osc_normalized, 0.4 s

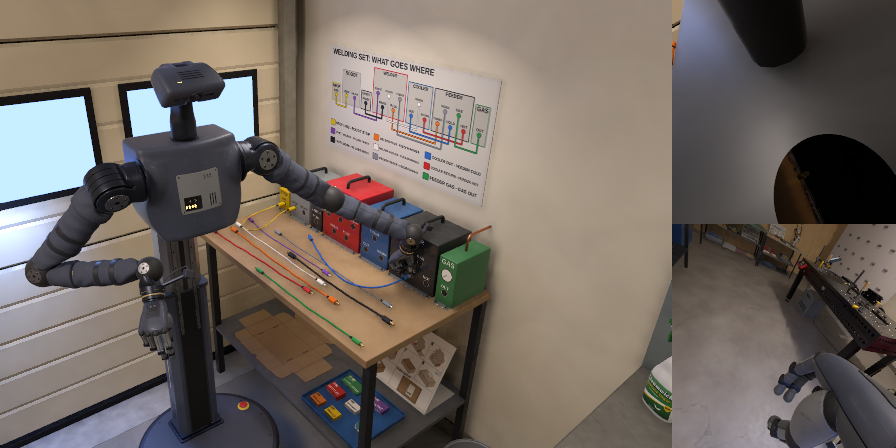R 288 -202 984, 16 11 -98, 86 -50 9, 23, tips 15 28 124, 24 66 125, 6 66 125, -10 40 66, -21 39 59. L 260 735 874, 24 22 -94, 97 3 25, 8, tips 10 -37 123, 22 -59 126, 4 -60 126, -10 -43 56, -22 -42 51. Base. Camera 1451 -596 1938, -70 57 -44, 62 78 3

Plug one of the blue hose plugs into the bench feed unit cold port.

[0.000, 0.000, 0.000, 0.000, 0.000, 0.000, 0.52, 0.000, 0.000, 0.000, 0.000, 0.000, 0.000, 0.000, 0.000, 0.000, 0.000, 0.000, 0.000, 0.000, 0.000, 0.000, -0.038, -0.087, -0.011, 0.000, 0.000, 0.000, 1.00, -0.013, 0.035, 0.022, 0.006, -0.014, 0.007, 0.006, -0.023, 0.012, 0.000, 0.000, 0.000, 0.000, 0.000, 0.000, 0.000, 0.000, 0.000]
